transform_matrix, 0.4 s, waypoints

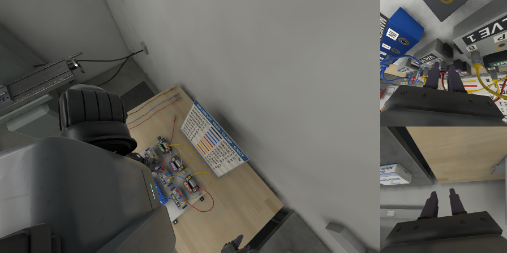R 299 -276 216, 68 1 -73, -18 97 -16, 31. L 34 178 71, 50 -34 -80, 56 83 0, 24. Base. Head 68 69. Camera 181 52 964, 14 34 -93, 93 -37 0
right matrix: -0.708 -0.179 0.683 0.299 -0.238 0.971 0.008 -0.276 -0.665 -0.157 -0.730 0.216; gripper: 0.031
left matrix: -0.658 0.561 0.503 0.034 0.449 0.828 -0.336 0.178 -0.604 0.005 -0.797 0.071; gripper: 0.024
base: 0.000 0.000 0.000
head: 1.186 1.201

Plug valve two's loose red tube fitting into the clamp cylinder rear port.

left matrix: -0.656 0.561 0.505 0.032 0.449 0.828 -0.336 0.180 -0.606 0.006 -0.796 0.074; gripper: 0.031
head: 1.185 1.201
